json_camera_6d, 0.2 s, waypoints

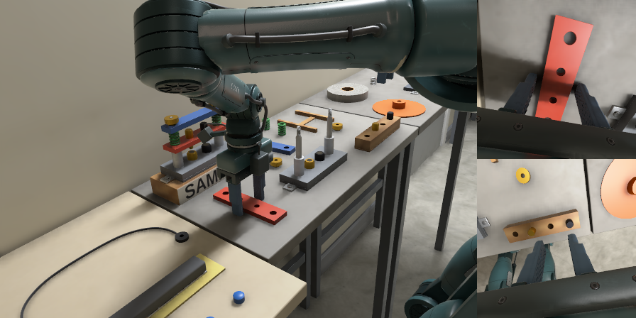R 368 -207 1027, 7 89 45, 66 -38 64, 33. L 20 84 815, 7 89 45, 66 -38 65, 56. Base. Camera 456, -7 -89 -45
{"right": {"position": [0.368, -0.207, 1.027], "rotation": [-0.744, -0.253, 0.618, 0.664, -0.381, 0.643], "gripper": 0.033}, "left": {"position": [0.020, 0.084, 0.815], "rotation": [-0.749, -0.251, 0.613, 0.659, -0.383, 0.648], "gripper": 0.056}, "base": [0.000, 0.000, 0.000]}

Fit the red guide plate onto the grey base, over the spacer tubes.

{"right": {"position": [0.368, -0.207, 1.027], "rotation": [-0.744, -0.253, 0.618, 0.664, -0.381, 0.643], "gripper": 0.034}, "left": {"position": [0.019, 0.084, 0.816], "rotation": [-0.749, -0.251, 0.613, 0.659, -0.383, 0.648], "gripper": 0.016}, "base": [0.000, 0.000, 0.000]}
